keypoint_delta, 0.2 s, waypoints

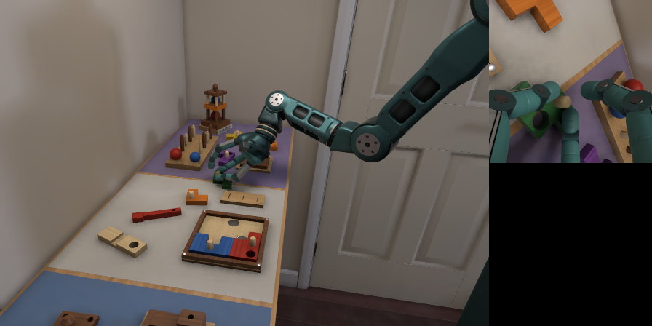R -56 441 814, -79 62 0, -31 -40 86, 25, tips 0 -21 153, 18 11 153, -18 10 152. Base. Camera 477, 2 45 89, 100 -4 0

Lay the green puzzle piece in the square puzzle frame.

R500502500498498503501501496t500501500i499499500m501500501 B500500500
